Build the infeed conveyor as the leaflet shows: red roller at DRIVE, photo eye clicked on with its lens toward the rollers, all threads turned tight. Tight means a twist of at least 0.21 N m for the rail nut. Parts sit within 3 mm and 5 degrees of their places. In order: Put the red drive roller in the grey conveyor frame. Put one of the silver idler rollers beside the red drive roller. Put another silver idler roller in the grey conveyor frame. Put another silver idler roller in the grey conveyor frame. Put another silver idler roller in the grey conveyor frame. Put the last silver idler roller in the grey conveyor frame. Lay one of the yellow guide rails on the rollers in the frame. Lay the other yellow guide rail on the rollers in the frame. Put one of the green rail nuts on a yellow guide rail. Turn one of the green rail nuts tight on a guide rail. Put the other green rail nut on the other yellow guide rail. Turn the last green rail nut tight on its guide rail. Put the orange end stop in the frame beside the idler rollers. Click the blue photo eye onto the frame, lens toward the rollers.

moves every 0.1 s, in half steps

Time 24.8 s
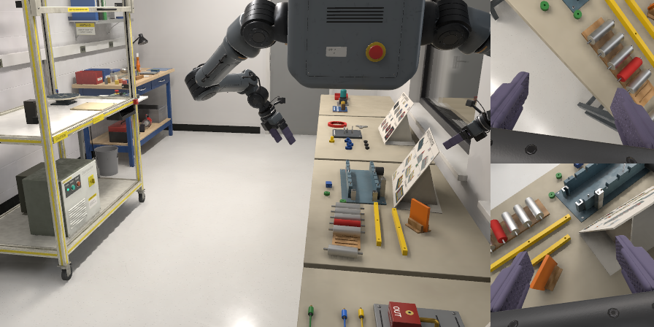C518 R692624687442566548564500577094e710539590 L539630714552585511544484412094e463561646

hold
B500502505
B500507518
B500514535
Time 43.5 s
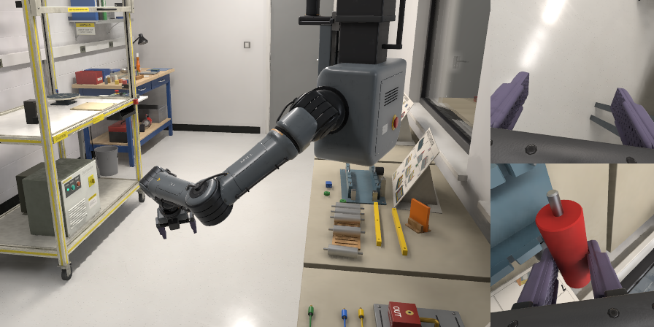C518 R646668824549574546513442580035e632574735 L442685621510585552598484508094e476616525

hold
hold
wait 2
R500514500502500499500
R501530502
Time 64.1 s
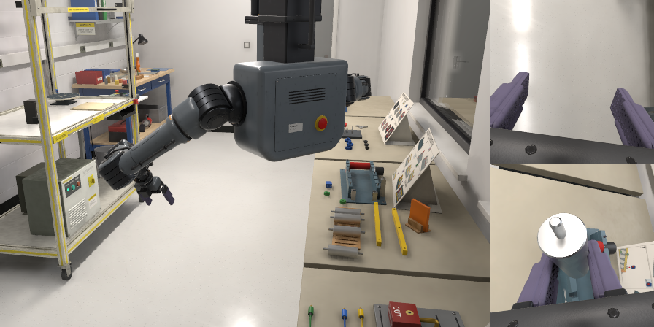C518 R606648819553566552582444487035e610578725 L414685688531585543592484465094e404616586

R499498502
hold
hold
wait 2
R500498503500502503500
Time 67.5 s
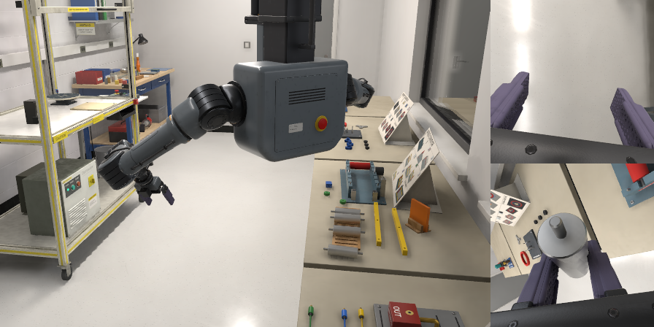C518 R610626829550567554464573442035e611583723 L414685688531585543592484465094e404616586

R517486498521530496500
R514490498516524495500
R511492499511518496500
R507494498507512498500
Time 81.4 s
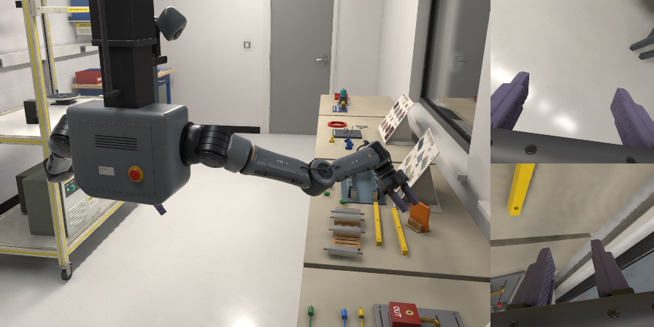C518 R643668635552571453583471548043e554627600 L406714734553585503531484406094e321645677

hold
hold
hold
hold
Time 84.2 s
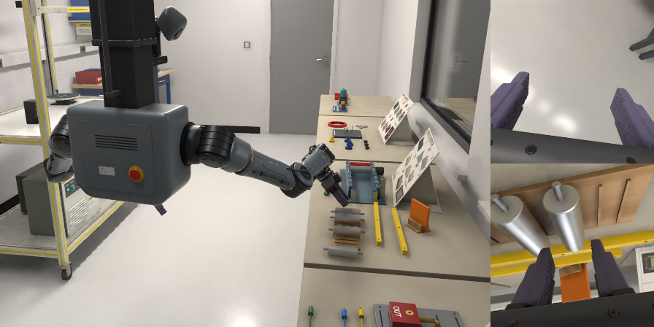C518 R600689694563577486522500598043e540637623 L406714734553585503531484406094e321645677

R527536494
R529540493
R525534494
R520526496
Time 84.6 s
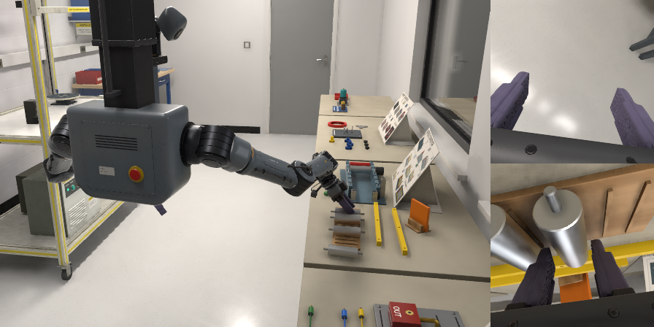C518 R606696693563577486522500598043e541636622 L406714734553585503531484406094e321645677

R514520497
R510516498
R506508499
R502502500
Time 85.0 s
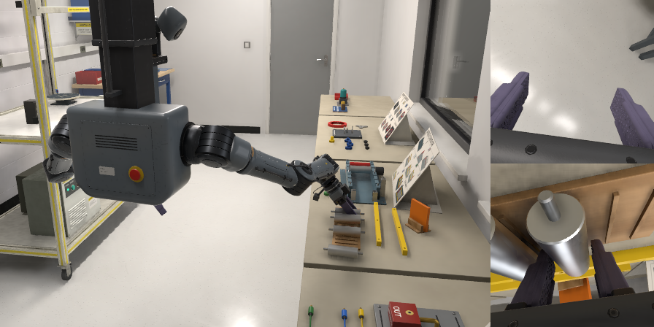C518 R608699692563577486522500598043e541635623 L406714734553585503531484406094e321645677

hold
R500500500500498500460
R500500500500500500460
R500500500500500500460
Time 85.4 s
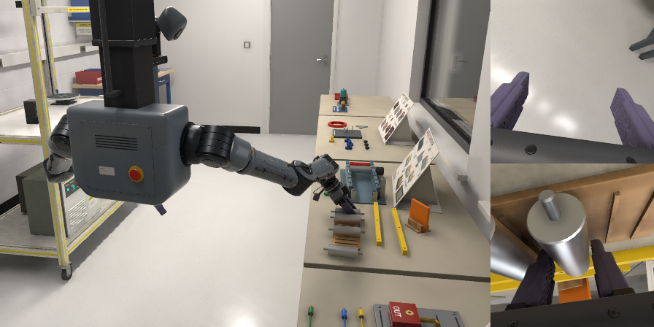C518 R608700692563577487521500598043e541635622 L406714733553585503531484406094e321645677

hold
hold
R500502500500500500490
R500502500500500500490
R500502500500500500490
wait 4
R500484500
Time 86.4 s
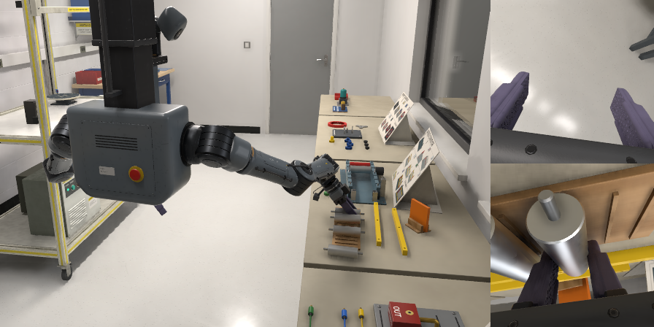C518 R608699692563577487521500598035e541635622 L406714734553585503531484406094e321645677

R500464500
R502440500
R502426500e509482502
R500416502e506482507
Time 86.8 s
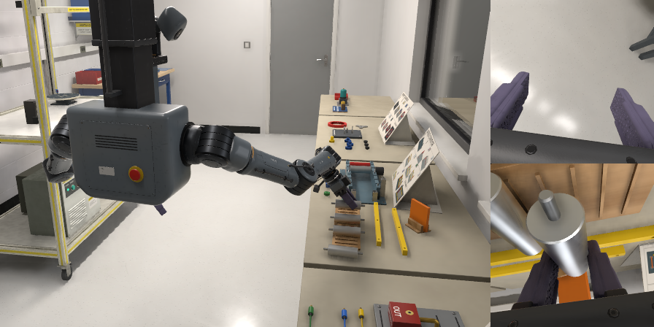C518 R608688692563577487521499598035e543634621 L406714733553585503531484406094e321645677

R500414502e500486510
R500426500
R500440500
R500458502
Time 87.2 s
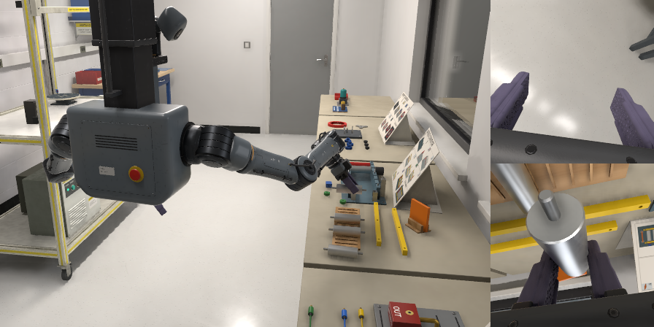C518 R608674692563577487521499598035e543631623 L406714734553585503531484406094e321645677

R500474502
hold
R498496500
hold
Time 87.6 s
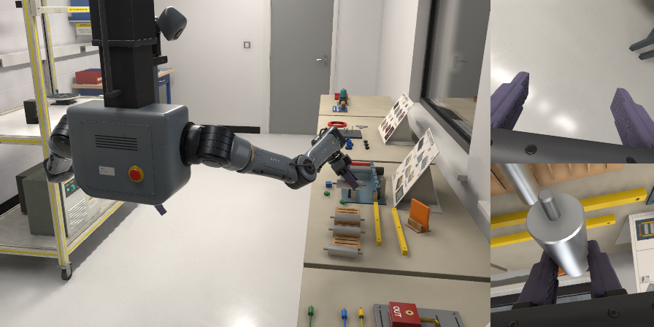C518 R608669692563577487521499598035e543631624 L406714734553585503531484406094e321645677

hold
B500499501
B502493507
B505482517
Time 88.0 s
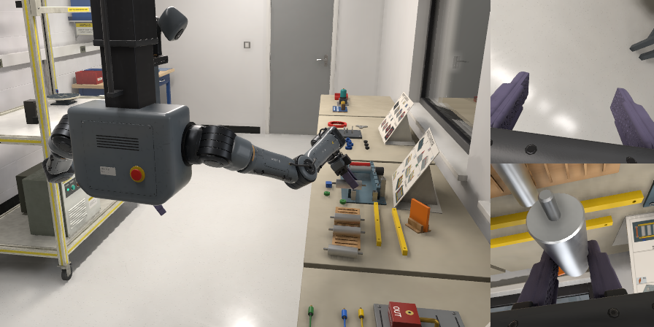C518 R608669695563577488520500598035e543631625 L405714733553585504533484407094e321645676

B509468530
B512457540
B515449548
B517444553
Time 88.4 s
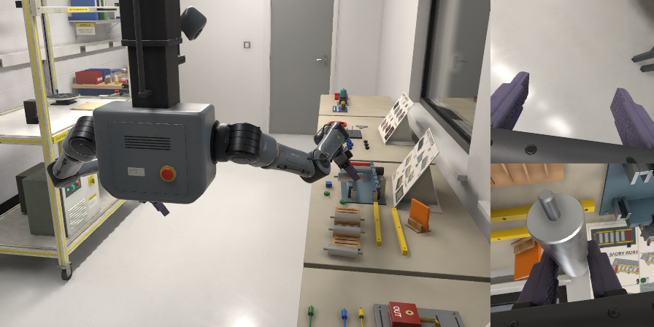C518 R614669719564577496507500600035e557631639 L408714731552585511544484412094e330645665

B518441556
B517442556
B516447551
B514454544
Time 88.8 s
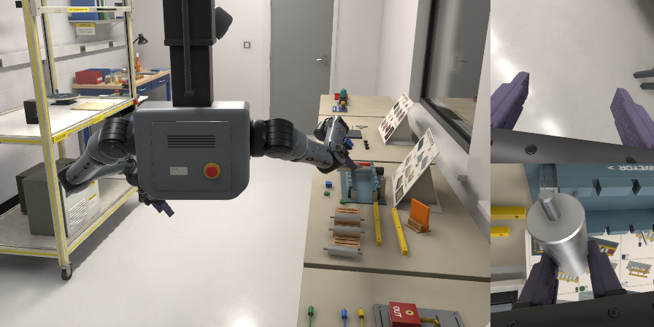C518 R616669750564577506491500600035e573631663 L412714728550585519558484420094e345645650

B510464535
B507475524
B503488512
B500493507
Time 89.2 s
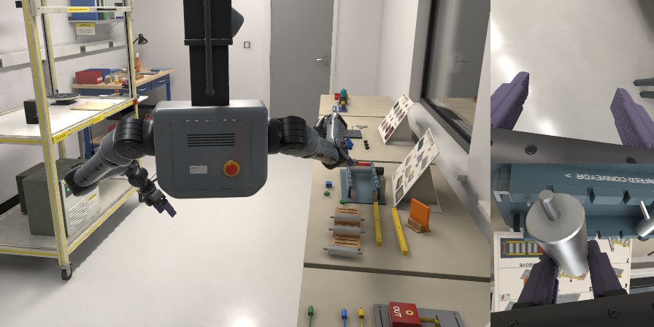C518 R616668762563577510484499599035e579631675 L413714728548585522563484424094e353645644

B498486513
B497473525
B496460537
B496449546
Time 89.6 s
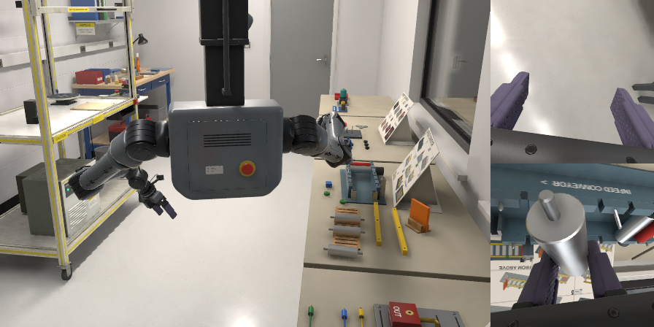C518 R614669773562577516476500597035e584631681 L414714721546585526570484430094e361645635

B496442552
B495439555
B495439555
B496443552
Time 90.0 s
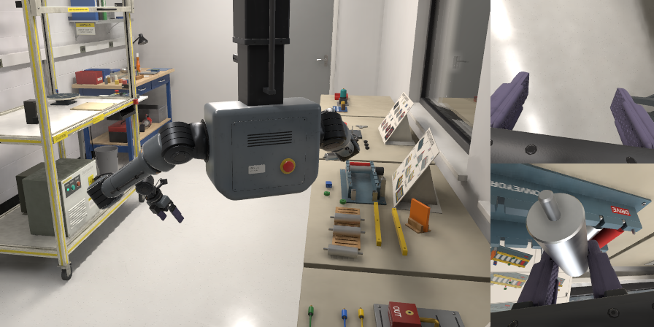C518 R610669795559577526460500592035e595631699 L422714710541585533580484443094e383645617

B496450546
B497459538
B497471527
B498484515
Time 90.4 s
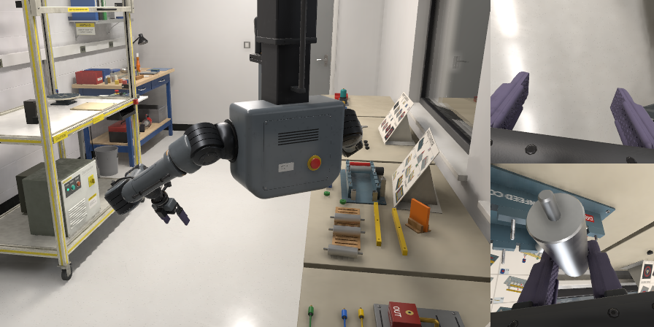C518 R605668808556577532451500587035e601631713 L427714705538585538586484451094e400645606

hold
hold
hold
hold
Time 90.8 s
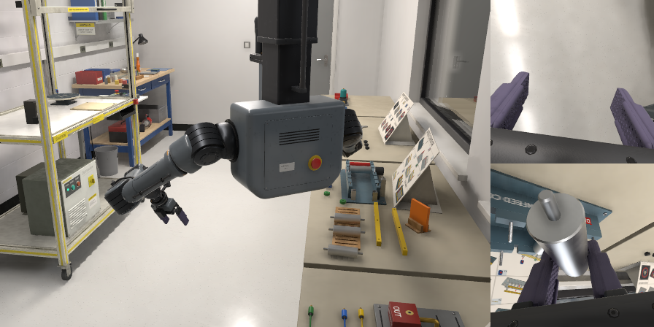C518 R604669808556577532450499587035e601631714 L426714704537585538586484451094e401645605

hold
hold
hold
hold
R500498500 L500506500
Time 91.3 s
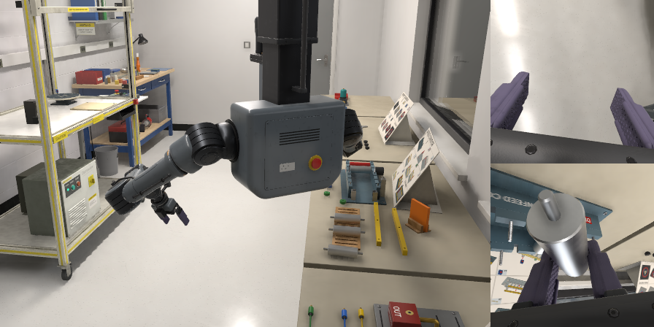C518 R604669808556577532450499587035e601631714 L426714704537585538586484451094e401645605

Re496512503 L500514500e500514500
R500498500e494522503 L500522500e500526500
Re493524505 L500526500e500530500
R500498500e493520505 L502524501e500526500
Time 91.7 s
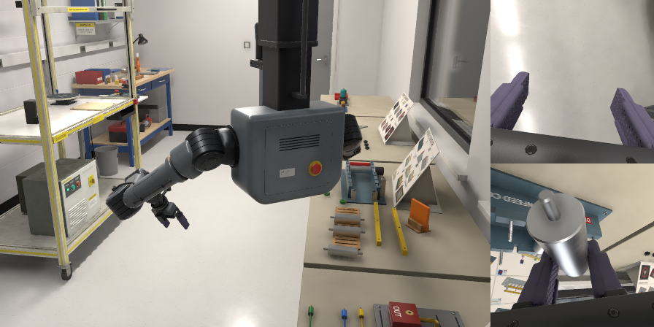C518 R604669808555577532450499587035e600635715 L426719704537585538586484451094e401649605

Re494516503 L502520501e500520500
L500510500
hold
R499500502
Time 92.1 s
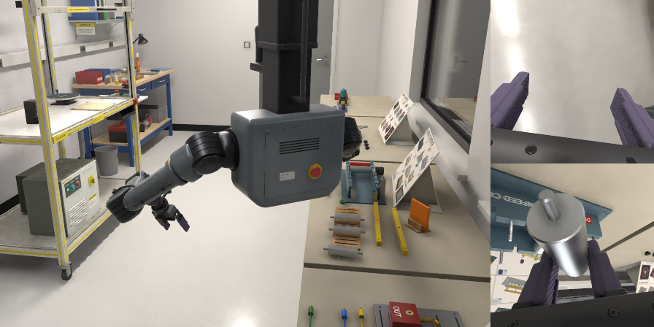C518 R604669808556577532450499587035e600637715 L427721704537585538586484451094e401652605

hold
hold
R519500495500508500500
R542500487500516500500
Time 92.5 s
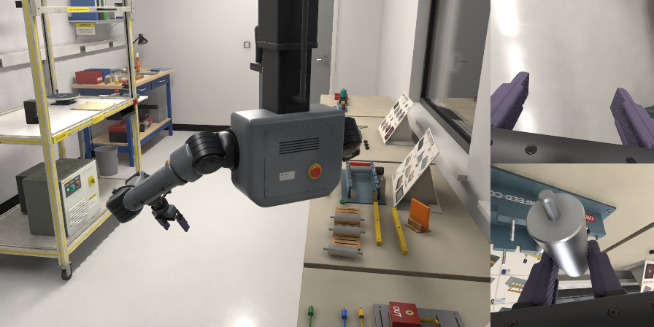C518 R607669808557577530454500589035e600636715 L426721704537585538586484451094e401652605

R564500480500526500500
R577498477500532500500
R585498474500536500500
R587500471500538500500
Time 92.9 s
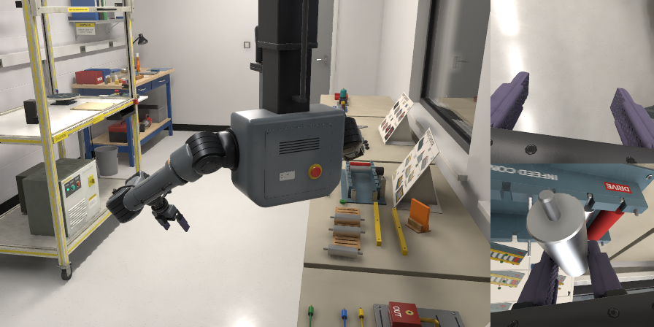C518 R624669802562577515477500597035e604636714 L427721704537585538586484451094e401652605

R587502471498538499500
R584508473498536499500
R567526478500536500500
R551546483500534500500
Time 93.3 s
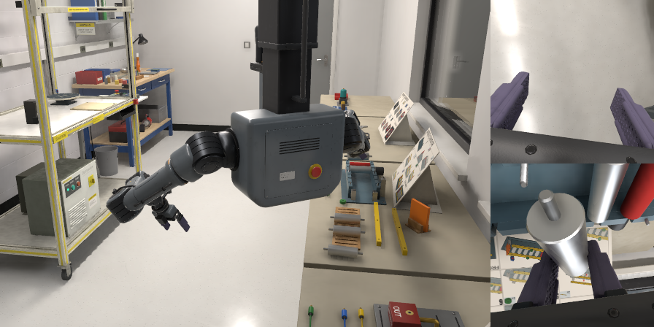C518 R641673797564577496506501600035e609632714 L427721704537585538586484451094e401652605

R532554488501526498500e498484508
R516548493503516499500e492490507
R506538497e495500502
R502526501500502500500e496504500
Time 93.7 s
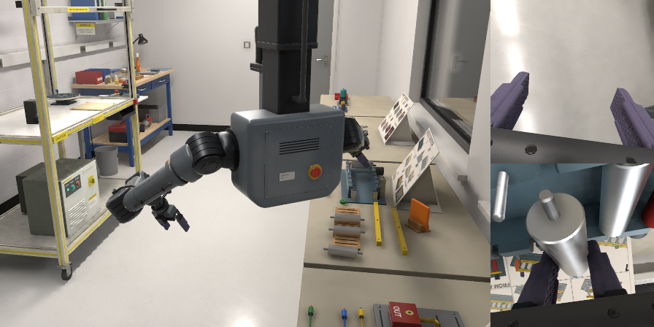C518 R645683795563577490516500599035e609629715 L427721704537585538586484451094e401652605

R500514500e496504500
R499504502
hold
hold
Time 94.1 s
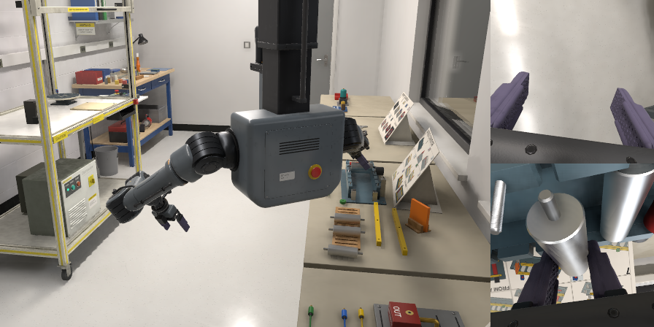C518 R645684795564576489517500599035e608630715 L427721704537585538586484451094e401652605

R499502502
R497506501502498501500
R498512499
R501520498
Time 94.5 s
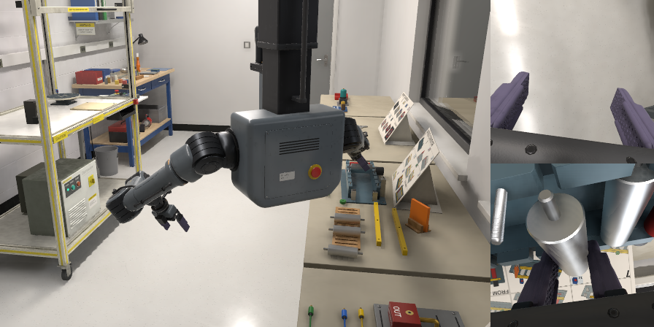C518 R644686795563577490516499599035e608631715 L427721704537585538586484451094e401652605

R500524500
R499524502
R499524502
R500522500
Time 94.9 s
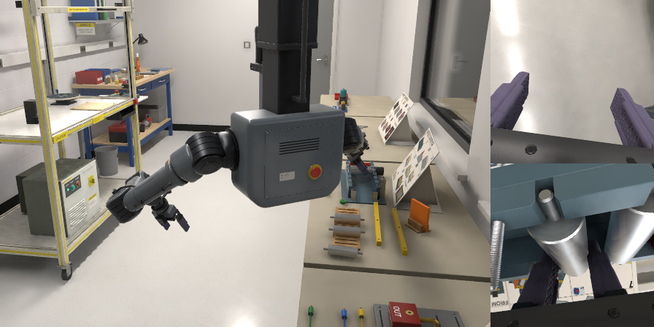C518 R644692795563577490516500599035e607632715 L427721704537585538586484451094e401652605

R502512501
R502504501
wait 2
R500500500500500500510
R500500500500500500508
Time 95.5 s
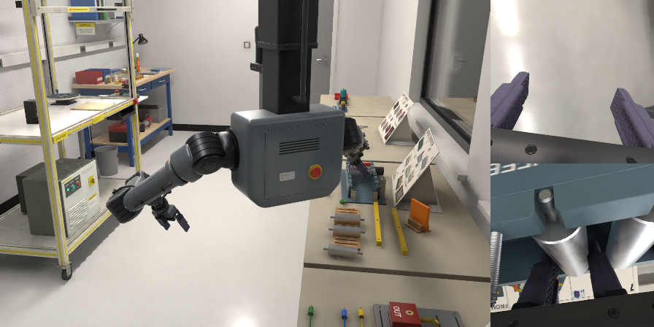C518 R645693795563577490516499599035e607632715 L427721704537585538586484451094e401652605

hold
hold
hold
hold
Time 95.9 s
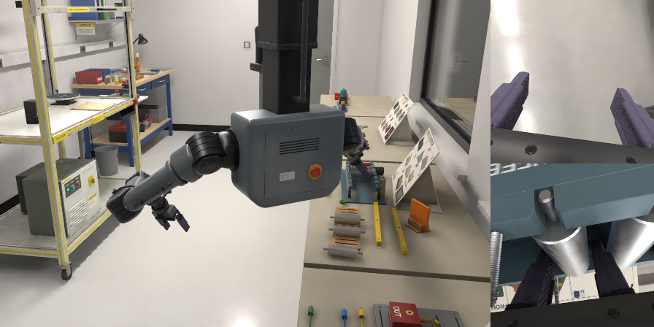C518 R645693795563577490516499599043e607632715 L427721704537585538586484451094e401652605

R500498500
R497480501
R495458502
R495438502
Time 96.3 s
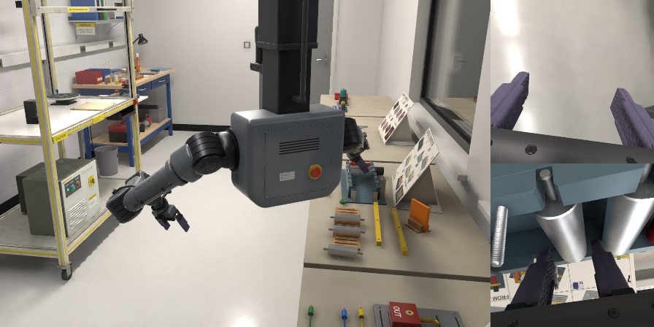C518 R644687795563577490516499599043e608631715 L427721704537585538586484451094e401652605

R495428502e506480506
R496426500e502474508
R497432501e502482505
R500450500
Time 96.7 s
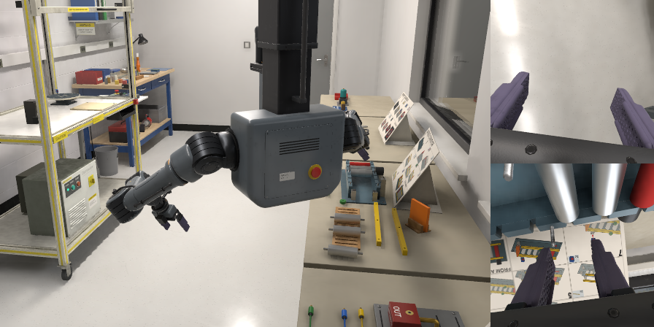C518 R643671796563577491516499599043e609628716 L427721704537585538586484451094e401652605

R501470498
R500486500
hold
hold
hold
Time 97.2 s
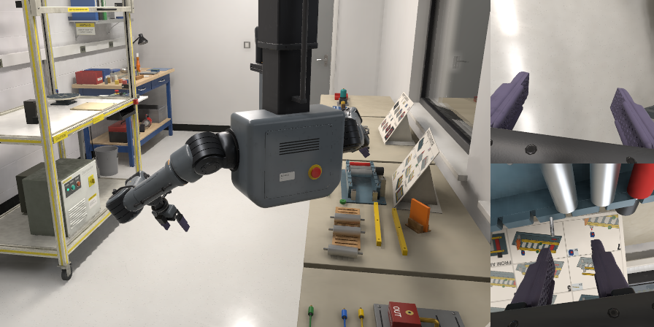C518 R643669796563577490516499599043e609627716 L427721704537585538586484451094e401652605

R498498499 L500498500
R500492500e500492500 L500492500e500490500
R500482500e500480500 L500482500e500480500
R500474500e500472500 L499472502e500470500
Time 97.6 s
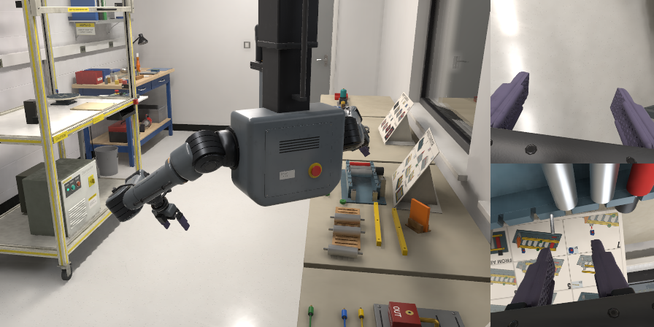C518 R643666796563577490516499599043e609625716 L427719704537585538586484451094e401650605

R500466500e500466500 L500466500e500464500
R500458500e500460500 L500458500e500460500
R500450500e500456500 L500450500e498456499
R500448500e500456500 L500448500e497456501
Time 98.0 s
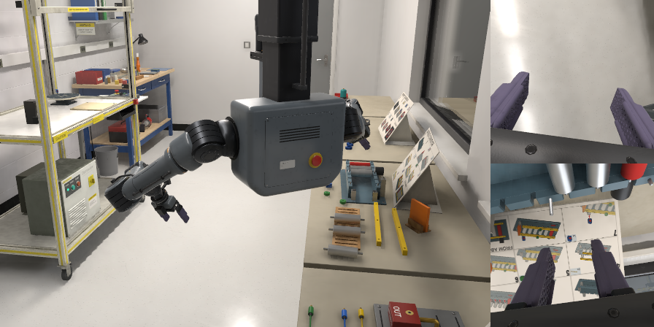C518 R643657796563577490516499599043e609616716 L427710704537585538586484451094e401641605

R500456500e500458500 L500456500e500458500
R500458500e500458500 L500458500e500458500
R501458498e500458500 L500458500e500458500
R500460500e500460500 L500462500e500460500
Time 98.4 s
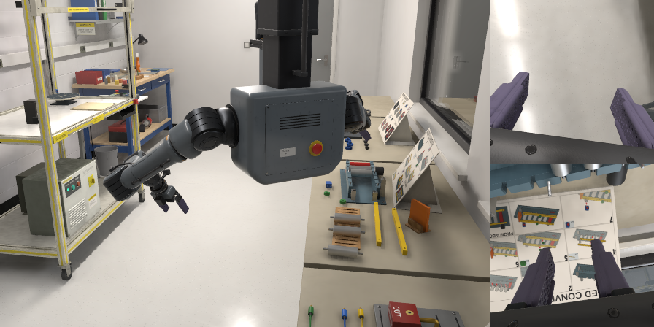C518 R643647796563577490516499599043e609607716 L427700704537585538586484451094e400632605

R500460500e500460500 L500462500e500460500
R500462500e500460500 L500460500e500460500
R500460500e500460500 L500458500e500460500
R500460500e500460500 L500460500e500460500
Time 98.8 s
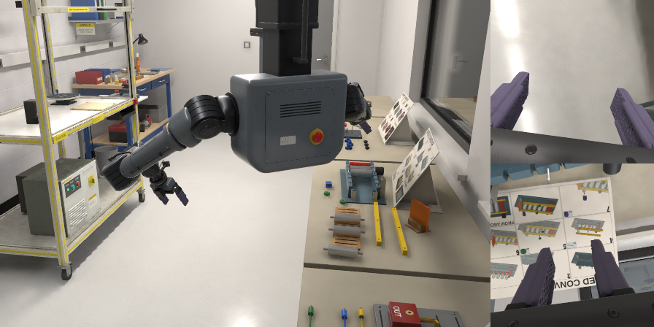C518 R643640796563577490516499599043e609598716 L427692704537585538586484451094e400623605

R500462500e500460500 L500462500e500460500
R500460500e500460500 L500462500e500460500
R500460500e500460500 L500460500e500460500
R500460500e500460500 L500460500e500460500
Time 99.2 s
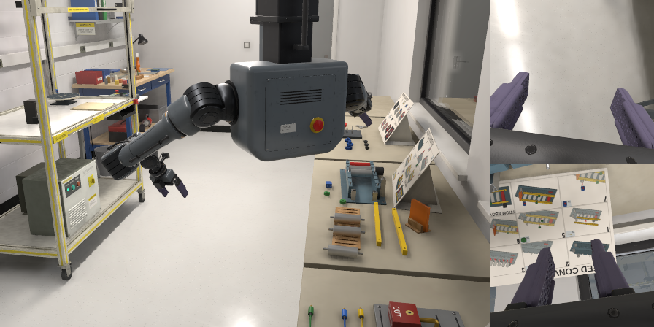C518 R643631796563577490516499599043e609589716 L427683704537585538586484451094e400614605

R500460500e500460500 L500460500e500460500
R500462500e500460500 L500462500e500460500
R500462500e500462500 L500462500e500460500
R500460500e500460500 L500460500e500460500
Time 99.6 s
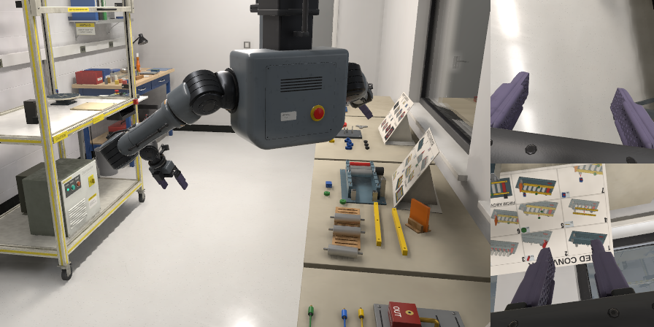C518 R643621796563577490516499599043e609580716 L427673704537585538586484451094e400605605

R500458500e500460500 L500458500e500460500
R500460500e500460500 L500460500e500460500
R500462500e500460500 L500462500e500460500
R500462500e500460500 L498460499e500460500
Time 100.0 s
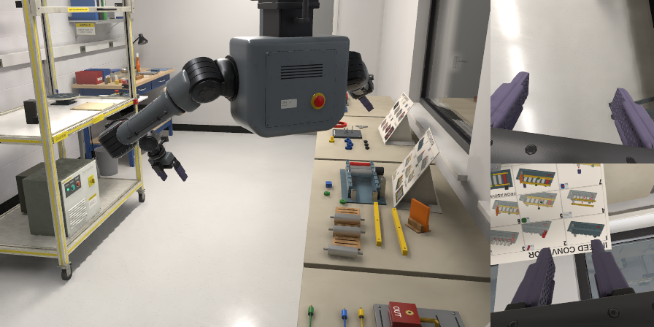C518 R643612796563577490516499599043e609571716 L427665704537585538586484451094e400596605

R500462500e500460500 L500462500e502462501
R500470500e500462500 L500470500e503464502
R500480500e500470500 L500480500e503472502
R500488500 L500488500e502484501
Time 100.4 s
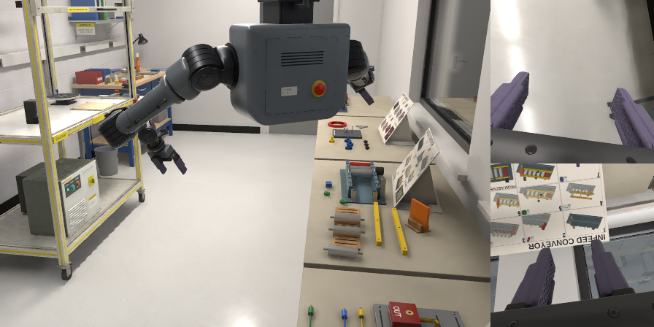C518 R643606796564577490516499599043e609563716 L427658704537585538586484451094e401589605

hold
hold
hold
R500498500 B496496504
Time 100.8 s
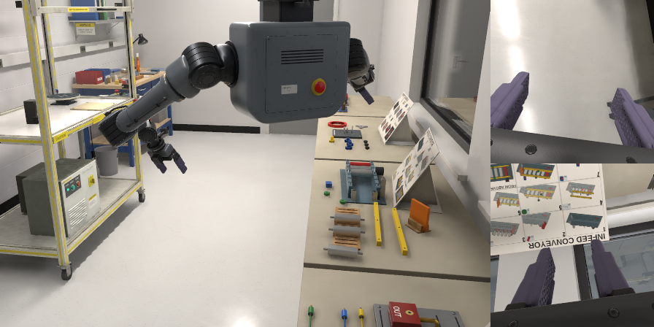C518 R643605796563577490516499599043e609563716 L427657704537585538586484451094e401588606

B488488513
L504502497 B480478524
B472470533
B466463541
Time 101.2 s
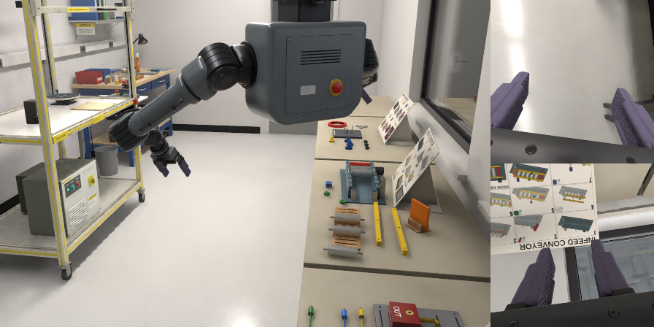C518 R641605799564577494509499600043e613563717 L431657694535585540589484457094e412588593

B462457546
B460454549
B459453551
B460454550
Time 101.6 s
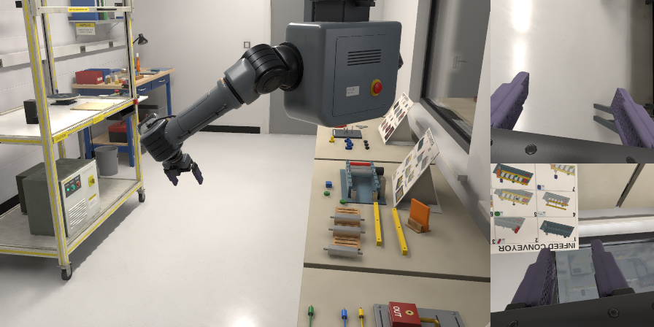C518 R637605806564577504495499600043e620563722 L445657671529585545594484471094e441588569

B462458546
B467463540
B473470532
B480478524
